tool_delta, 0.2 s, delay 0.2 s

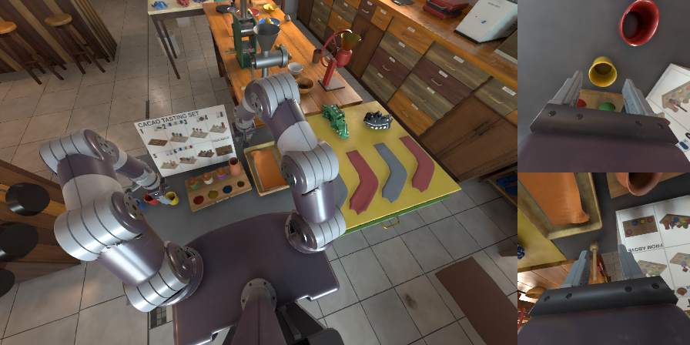R -76 653 566, -11 94 31, -96 -1 -30, 51. L -432 758 308, 0 100 1, -37 -1 93, 73. Base. Camera 845, 0 87 49, 100 0 0

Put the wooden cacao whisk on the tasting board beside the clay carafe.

R463470506500500500495
